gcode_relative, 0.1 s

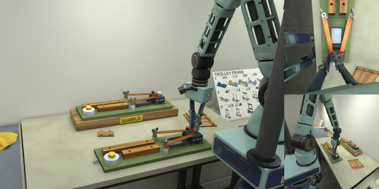R 328 71 102, 0 0 -100, 97 26 0, 14. Base. Camera -541 729 627, 85 -40 -35, -41 -91 4

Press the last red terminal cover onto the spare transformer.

G91 G1 X-0.3 Y-0.1 Z-4.6 A0.0 B0.0 C0.0 S8.5
